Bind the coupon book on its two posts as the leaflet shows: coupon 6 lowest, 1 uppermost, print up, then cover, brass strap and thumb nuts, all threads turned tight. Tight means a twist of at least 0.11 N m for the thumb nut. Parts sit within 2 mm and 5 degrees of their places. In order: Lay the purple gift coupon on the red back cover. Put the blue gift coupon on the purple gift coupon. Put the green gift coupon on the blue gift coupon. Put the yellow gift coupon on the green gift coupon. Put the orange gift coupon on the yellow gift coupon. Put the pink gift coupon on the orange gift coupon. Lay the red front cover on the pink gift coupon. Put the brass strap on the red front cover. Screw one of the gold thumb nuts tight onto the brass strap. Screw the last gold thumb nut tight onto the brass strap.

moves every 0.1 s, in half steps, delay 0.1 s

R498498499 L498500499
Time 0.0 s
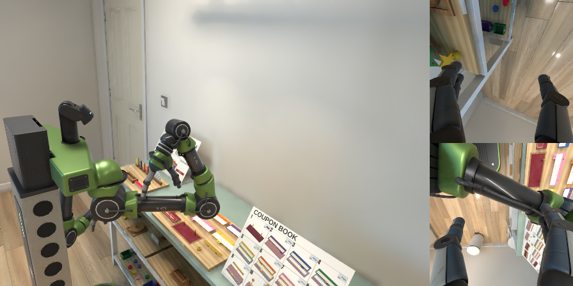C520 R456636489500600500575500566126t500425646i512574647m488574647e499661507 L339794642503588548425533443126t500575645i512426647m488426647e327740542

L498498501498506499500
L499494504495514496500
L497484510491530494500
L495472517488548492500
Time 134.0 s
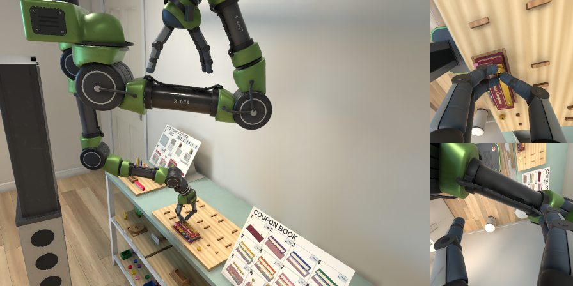C520 R478517430500600500587500550126t500425646i512574647m488574647e523541440 L476707544496600498595504532001t500506642i512486647m488491645e379625534

L491498503t500501500i500506497m500500499
L492496505t500512503i500496499m500491501
R494498501 L493496503500498500500t500515504i500493500m500488501
L497496505500472500500t500516504i500491501m500486502
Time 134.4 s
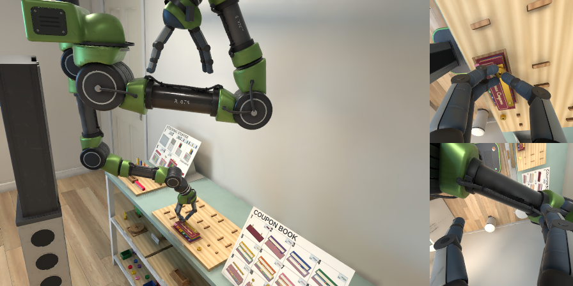C520 R478517431500600500587500550126t500425646i512574647m488574647e523541440 L476707545495600499595505531008t500512643i512486646m488488645e379625534

L498496503500440500500t500508502i500494501m500493501
L498498503500406500500t500502500i500498500m500498500
L498500503500384500500
L495500504501368498500
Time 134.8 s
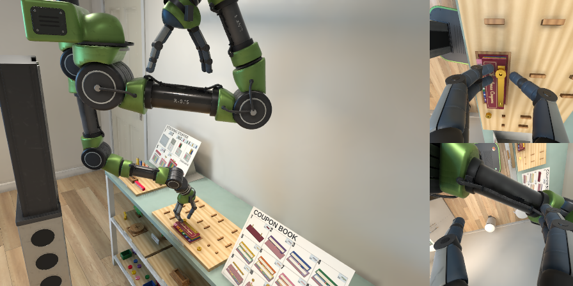C520 R477517430500600500587500550126t500425646i512574647m488574647e523541440 L475707545495600496577506563027t500522646i512479647m488478647e380625534

L495500504503360499500
L493502503503358499500
L494502501502356501500
L493502500502356501500
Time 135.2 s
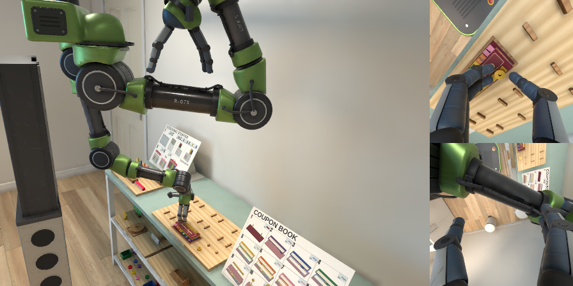C520 R478517430500600500587500550126t500425646i512574647m488574647e523541440 L475707545499600494519506598026t500522645i512479647m488479646e389624533

L494500498501358503500
L493502496501368503500
L495502497499386502500
L495500497499422502500
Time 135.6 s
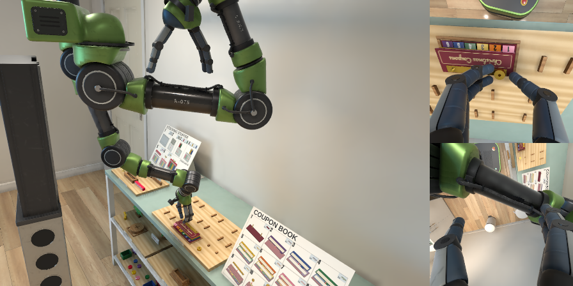C520 R478517430500600500587500550126t500425646i512574647m488574647e523541440 L474708545504600497434505575026t500522645i512479647m488479646e401622533

L496498499499458502500
hold
hold
hold
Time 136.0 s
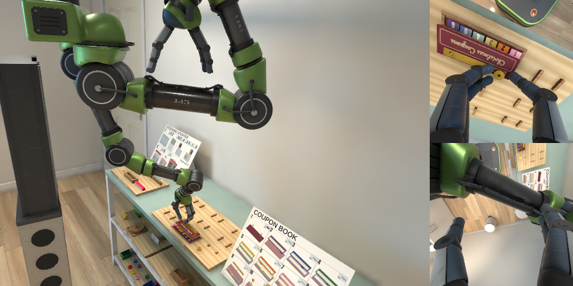C520 R478517430500600500587500550126t500425646i512574647m488574647e523541440 L474708545504600498417505556026t500522645i512479647m488479646e405620534

hold
L500500500t500496500i500505500m500505500
hold
L500500500t500496500i500505500
Lt500496500i500505500m500505500
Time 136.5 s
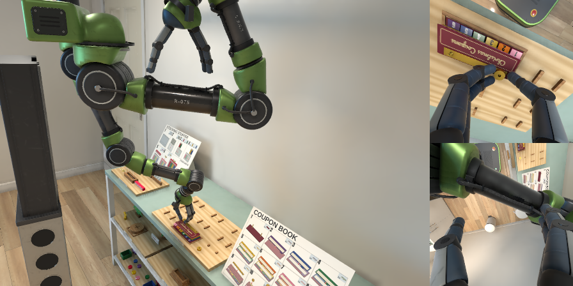C520 R478517430500600500587500550126t500425646i512574647m488574647e523541440 L474708545504600497417505556019t500519645i512483647m488482646e406620534

Lt500496500i500505500m500505500
Lt500496500i500505500m500505500
L497500501500504500500t500498500i500501500m500500499
L497502501500508500500t500491496i500507497m500507497
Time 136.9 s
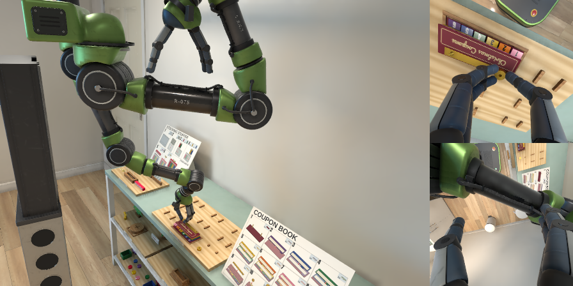C520 R478517430500600500587500550126t500425646i512574647m488574647e523541440 L474708545504600497417505556012t500515646i512487647m488486647e406620534

L497502501500518500500t500481490i500515493m500515493
L497502501500526500500t500475486i500521490m500521491
L499500502500540500500
L499502502500552500500t500478489i500519491m500520491
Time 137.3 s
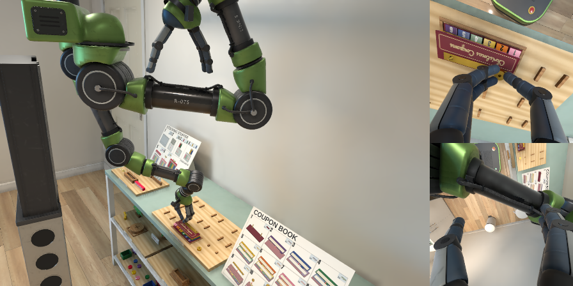C520 R477517430500600500587500550126t500425646i512574647m488574647e523541440 L474708545504600497424505564003t500509642i512490646m488488645e405620534

L498504503500560500500t500484492i500516492m500517492
L498506503500564500500t500483491i500517492
L498506503500566500500
L499506502500568500500
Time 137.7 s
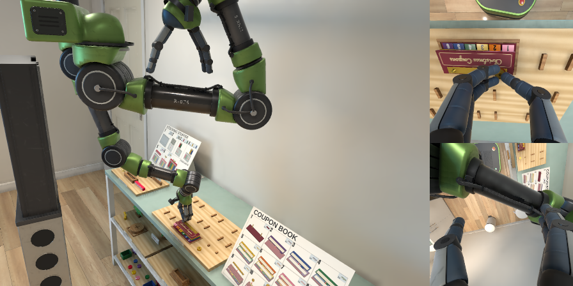C520 R478517430500600500587500550126t500425646i512574647m488574647e523541440 L475707545502600496449505586001t500508641i512489646m488490646e402621533

L497506501500568500500
L497506501500566500500
L497506501498566499500
L497506501498566499500
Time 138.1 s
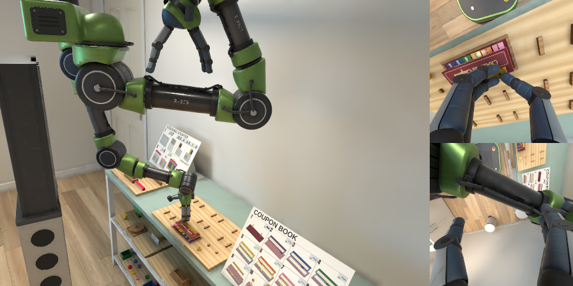C520 R477517430500600500587500550126t500425646i512574647m488574647e523541440 L475707545500600495483505599001t500508641i512489646m488490646e397623533

L497506501498568499500
L497506501500568500500
L496506499500568500500
L496506499500566500500
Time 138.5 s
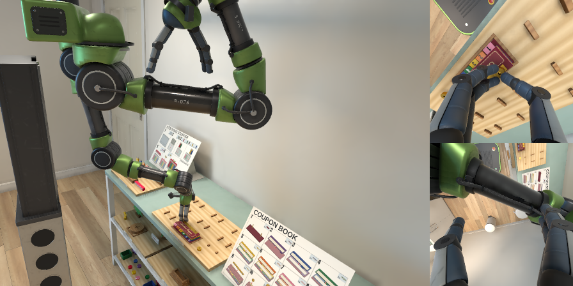C520 R478517430500600500587500550126t500425646i512574647m488574647e523541440 L476707545499600495516505599001t500507641i512487647m488491646e391624533

L496506499500560500500
L493506500500552500500
L493508500500534500500
hold
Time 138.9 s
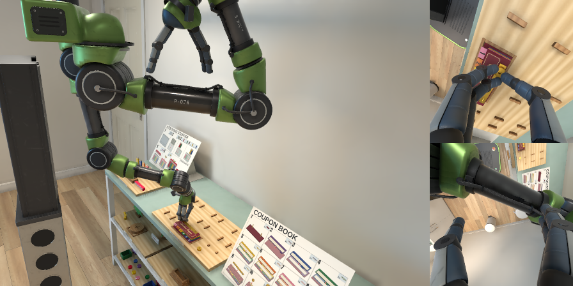C520 R478517430500600500587500550126t500425646i512574647m488574647e523541440 L476707545497600496551505586000t500507641i512487647m488495644e386625533

hold
hold
L492508502498502499500
hold
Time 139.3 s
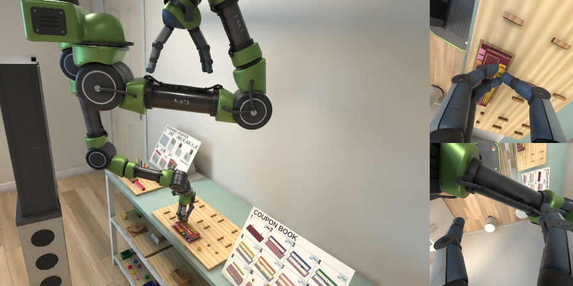C520 R478517430500600500587500550126t500425646i512574647m488574647e523541440 L476707545497600496555505583000t500507641i512487647m488495644e386625533

hold
hold
L492502502t500486493i500519491m500509494
L492498502t500497499i500508496m500499499
L492496502t500511503i500496499m500487501
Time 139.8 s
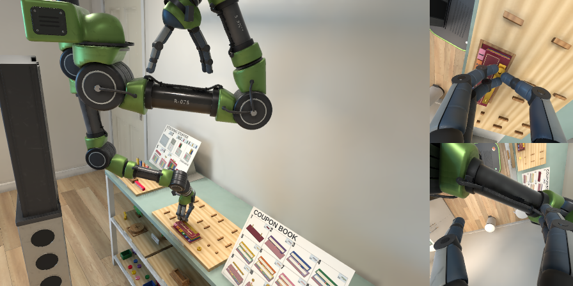C520 R478517430500600500587500550126t500425646i512574647m488574647e523541440 L476707545497600496555505583000t500507641i512487646m488495644e385625533

L492494502500500500500t500516504i500491500m500483502
L494484498500490500500t500517504i500490501m500481503
L499474494500474500500t500509502i500493501m500490502
L508472481500442500500t500502501m500496501
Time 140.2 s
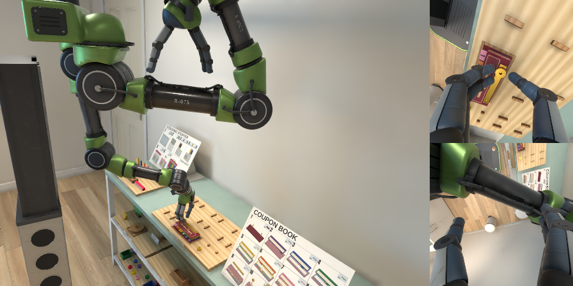C520 R477517430500600500587500550126t500425646i512574647m488574647e523541440 L475706545497600495553505585026t500523645i512479646m488479646e384625533

L515478467500408500500m500500501
L521486454500382500500m500501500
L524490449502366501500
L524492444502358501500
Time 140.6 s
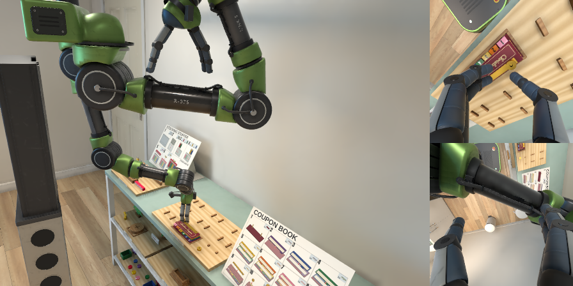C520 R478517430500600500587500550126t500425646i512574647m488574647e523541440 L478703539500600494503506600028t500523646i512478646m488478647e392624532

L524494444501354503500
L522496445501354503500
L522496445499354502500
L522496445499354502500
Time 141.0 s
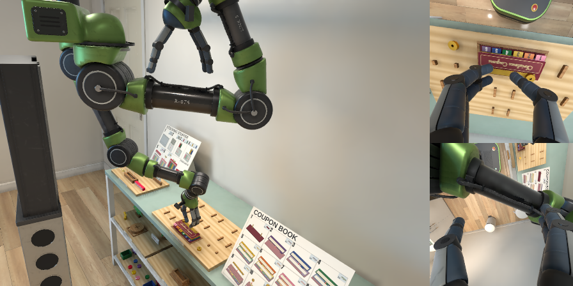C520 R478517430500600500587500550126t500425646i512574647m488574647e523541440 L483702529505600497427506568028t500523646i512478646m488478647e409619529

L522496445498354503500
L522498445498354503500
L523498443496354502500
L523498443497354501500
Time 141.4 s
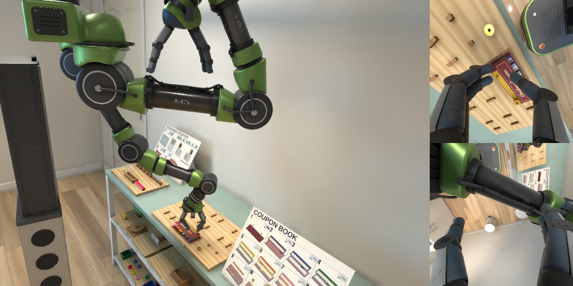C520 R478517430500600500587500550126t500425646i512574647m488574647e523541440 L487702521506600501400506502028t500523646i512478646m488478647e421613529

L523498443496352499500
L521502442496352499500
L521508442496354499500
L520514446496360499500
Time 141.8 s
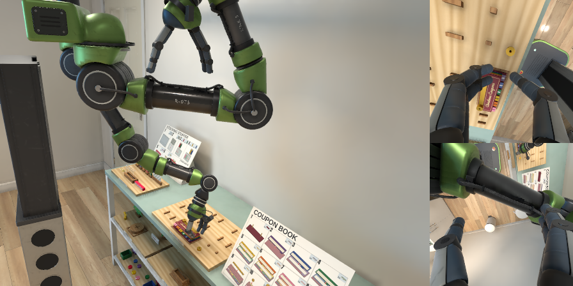C520 R478517430500600500587500550126t500425646i512574647m488574647e523541440 L491702512504600505433506426028t500523646i512478646m488478647e420613529

L518520454497372498500
L513528468497404498500
L506536483497436498500
L502528494
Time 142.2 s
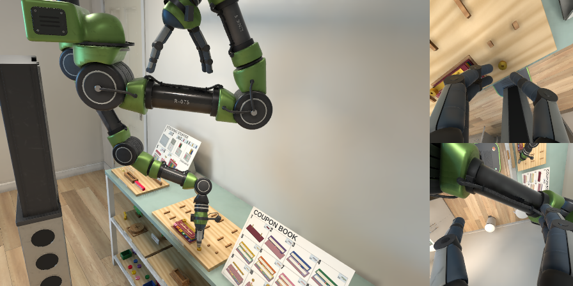C520 R477517430500600500587500550126t500425646i512574647m488574647e523541440 L494706503498600506504506400028t500523646i512478646m488478647e415616528

L498516499499486497500
L497504501
hold
hold
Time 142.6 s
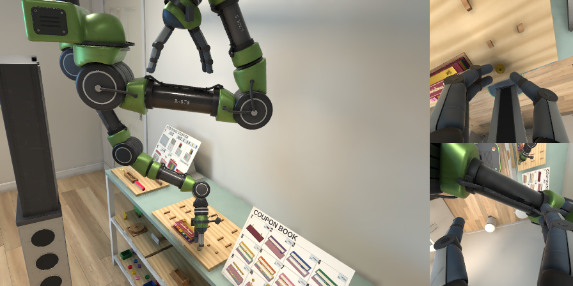C520 R478517430500600500587500550126t500425646i512574647m488574647e523541440 L495709503498600505514505401028t500523646i512478646m488478647e415616528

L496504502499500497500
L496512502
L496522502
L499526502
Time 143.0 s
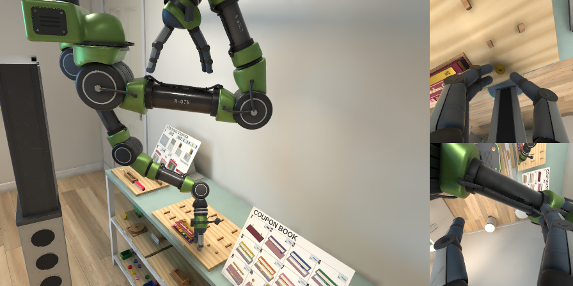C520 R478517430500600500587500550126t500425646i512574647m488574647e523541440 L494710503499600505514505401028t500523646i512478646m488478647e415616528

L497524501
L499516502
L496510502
hold
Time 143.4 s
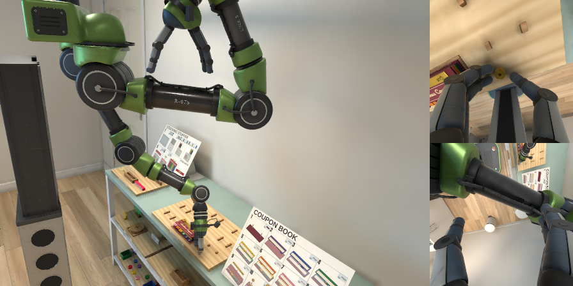C520 R478517430500600500587500550126t500425646i512574647m488574647e523541440 L495714503500600505514505401028t500523646i512478646m488478647e417615528

hold
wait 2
Lt500496500i500504500m500504500
Lt500495500m500505500
Li500505500
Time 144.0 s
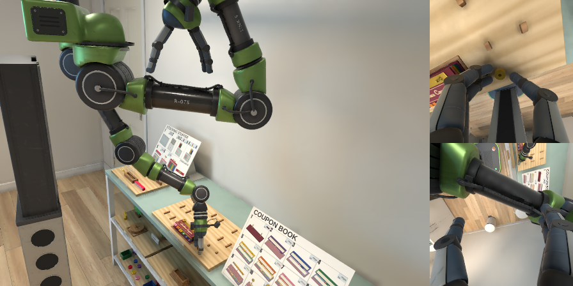C520 R478517430500600500587500550126t500425646i512574647m488574647e523541440 L495715503500600505514505401028t500523645i512478646m488478646e418615528

Lt500495500i500505500m500505500
Lt500495500i500504500m500505500
Lt500495500i500505500m500505500
Lt500495500i500505500m500505500
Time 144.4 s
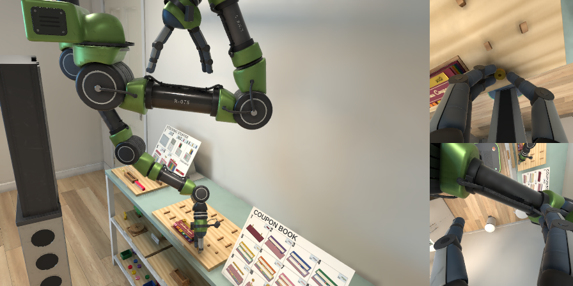C520 R478517430500600500587500550126t500425646i512574647m488574647e523541440 L495715503500600505514505401016t500517645i512484646m488485647e418615528

Lt500501500i500505500m500501500
Lt500497499i500501499m500502499
Lt500494497i500503498m500504498
L496500499t500490496i500505497m500506497
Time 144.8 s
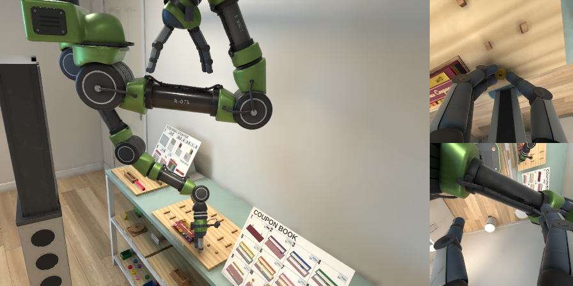C520 R477517430500600500587500550126t500425646i512574647m488574647e523541440 L495715503500600505514505401012t500516646i512486647m488486647e418615528

L496494499
L497484501t500492497i500506498
L497468501500498500500t500493498
L495452504500490500500t500496499i500504499m500503499
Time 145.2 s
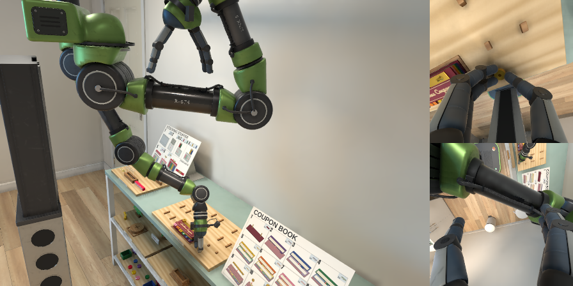C520 R478517430500600500587500550126t500425646i512574647m488574647e523541440 L495714503500600505514505401010t500514645i512486646m488487646e417615528

L493442522500458500500
L488442545500424500500
L483456570500394500500t500494498i500505498m500504499
L479474587500380500500i500506498m500505499
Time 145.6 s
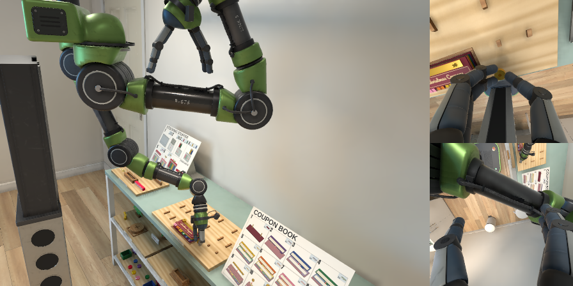C520 R478517430500600500587500550126t500425646i512574647m488574647e523541440 L494706506499600505533505406011t500514645i512486646m488487646e408619530

L480490590500380500500t500493497i500507497m500506498
L482500583501390498500
L485510564501414498500i500507498
L491514544501438498500
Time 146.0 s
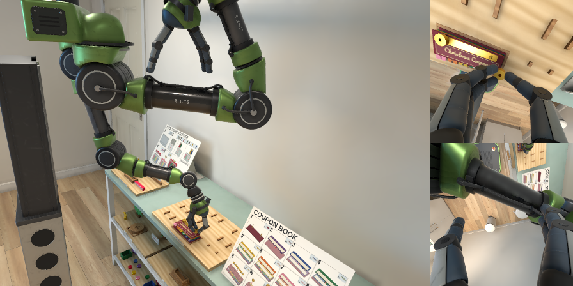C520 R477517431500600500587500550126t500425646i512574647m488574647e523541440 L491703520495600502585506448010t500514645i512486646m488488646e395623533

L495510523501464498500
L495506511
hold
hold
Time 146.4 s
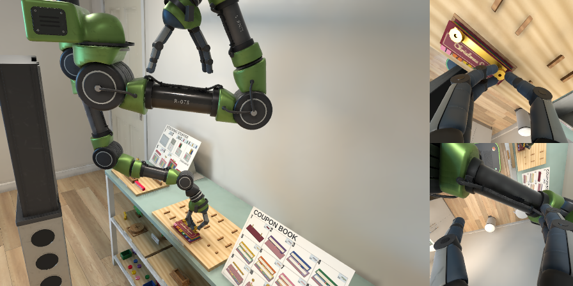C520 R478517430500600500587500550126t500425646i512574647m488574647e523541440 L490705526495600501596505473010t500514645i512486646m488488646e392624533

hold
hold
L497504501
L499508502
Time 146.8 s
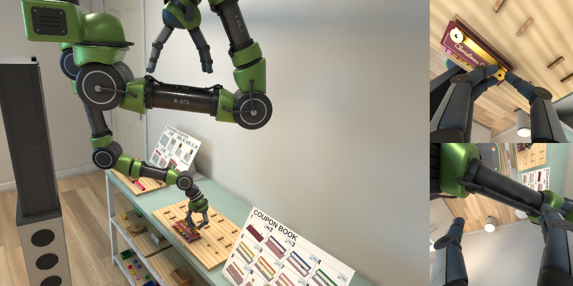C520 R478517430500600500587500550126t500425646i512574647m488574647e523541440 L490705526495600502596505474010t500514645i512486646m488488646e392624533

L499510502
L499508502
L497508501
L497508501
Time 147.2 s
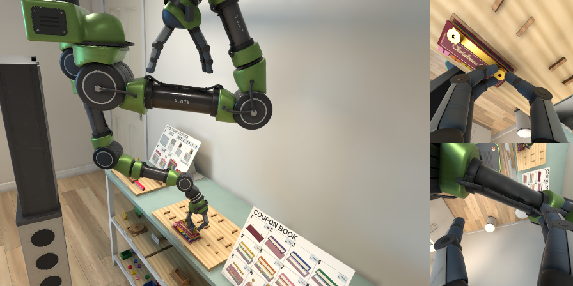C520 R478517430500600500587500550126t500425646i512574647m488574647e523541440 L490707526495600502596505473010t500514645i512486646m488488646e393624533

L497508501
L497506501
hold
hold
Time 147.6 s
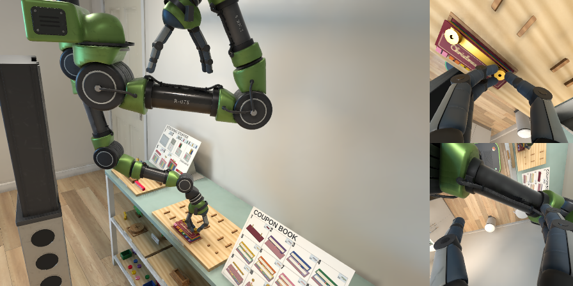C520 R478517430500600500587500550126t500425646i512574647m488574647e523541440 L490708526495600502596505473010t500514645i512486646m488488646e393624533

L498500499500526500500t500493498i500507497
L499498497500554500500i500508497m500506498
L498498496500588500500
L496498495500610500500t500492497
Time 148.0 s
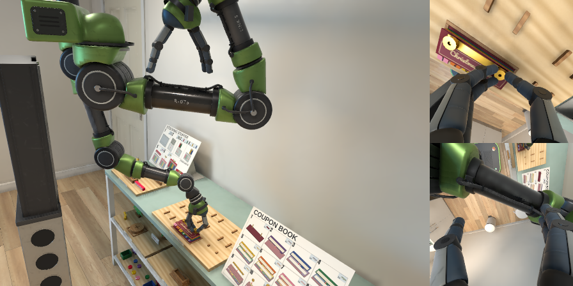C520 R477517430500600500587500550126t500425646i512574647m488574647e523541440 L490708526495600503590506456010t500514645i512486646m488488646e394623533

L495498497498628499500
L494498498497638501500
L492498497497642501500
L493498500497644501500
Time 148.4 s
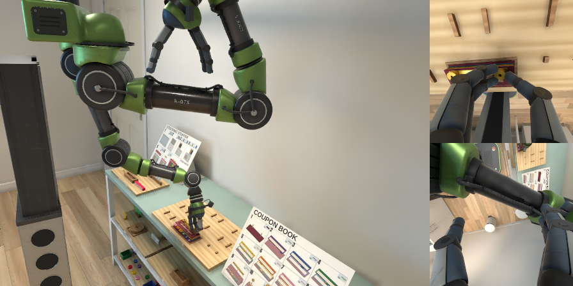C520 R478517430500600500587500550126t500425646i512574647m488574647e523541440 L489708526497600506547507412010t500514645i512486646m488488646e401622535

L492498502497644501500
L492498502497644501500
L492498502499642502500
L492498505499642502500
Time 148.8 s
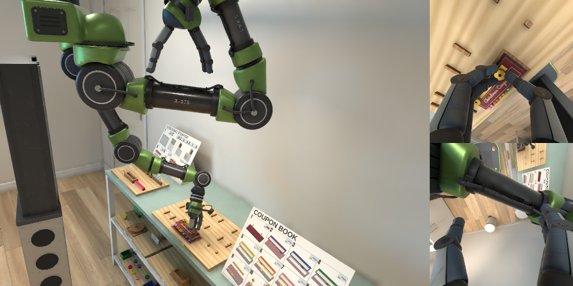C520 R478517430500600500587500550126t500425646i512574647m488574647e523541440 L489708526503600505456506410010t500514645i512486646m488488646e413617535

L494498506501642503500
L494498506501642503500
L496498507501642503500
L497498505501644503500
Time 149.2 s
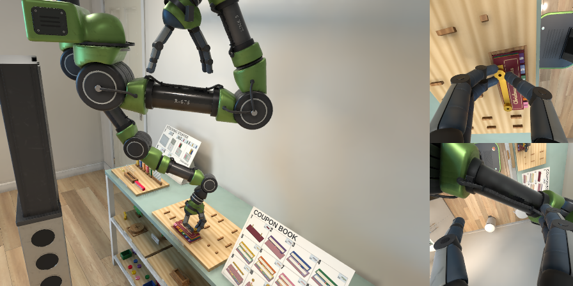C520 R478517430500600500587500550126t500425646i512574647m488574647e523541440 L488708527506600502408506462010t500514645i512486646m488488646e424611533

L498498506501644503500
L498498506502644501500
L499498504502642501500
L499498504503642499500
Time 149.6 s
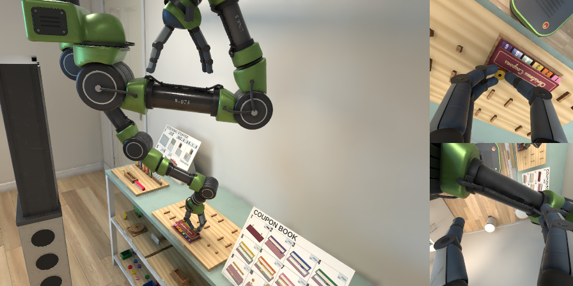C520 R478517430500600500587500550126t500425646i512574647m488574647e523541440 L489708527505600497415506553010t500514645i512486646m488488646e425610529

L501498503503642499500
L501498503503644499500
L502498501503644499500
L503498499503644499500
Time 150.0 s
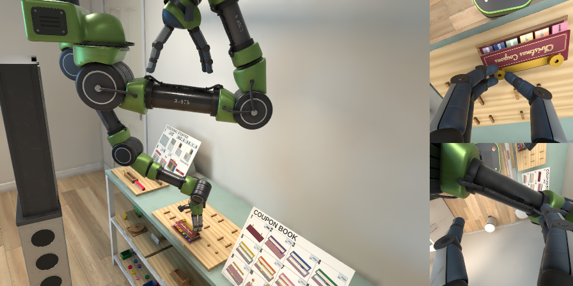C520 R478517430500600500587500550126t500425646i512574647m488574647e523541440 L489708528501600494482506598010t500514645i512486646m488488646e415616527

L503498499501644498500
L504498498501642498500
L504498498499640497500
L502498497499634497500
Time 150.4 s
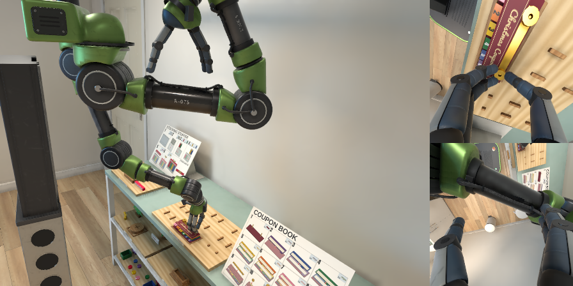C520 R478517430500600500587500550126t500425646i512574647m488574647e523541440 L490708527495600496561506579010t500514645i512486646m488488646e403621529

L501500496498620496500
L498500496498600496500
L498500499501566496500
L497500501499536497500
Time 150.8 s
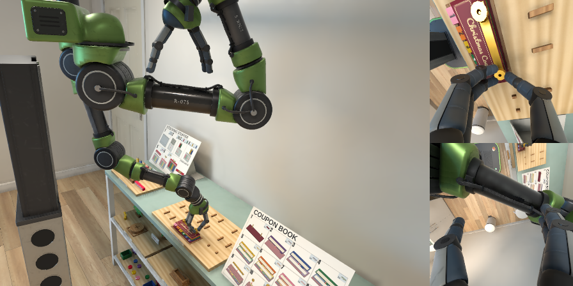C520 R478517430500600500587500550126t500425646i512574647m488574647e523541440 L490708527494600499597506524010t500514645i512486646m488488646e395623531

hold
hold
Lt500496499i500507498m500504499
Lm500503499
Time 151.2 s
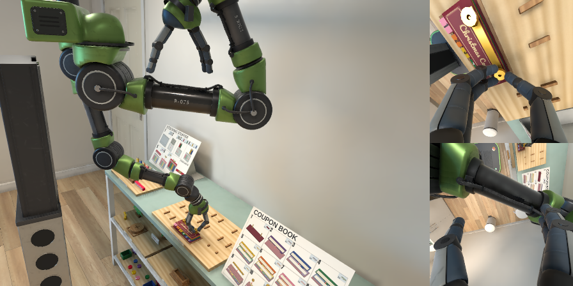C520 R478517430500600500587500550126t500425646i512574647m488574647e523541440 L490708526495600499599505514010t500514645i512486646m488488646e394623532

L497498501t500497499i500504498m500502499
L497496501t500499500i500501500m500501500
L499496502500488500500t500501500i500499500m500499500
L499494504500462500500t500502500i500497500m500498500
L498494506500432500500t500503500i500496500m500496500
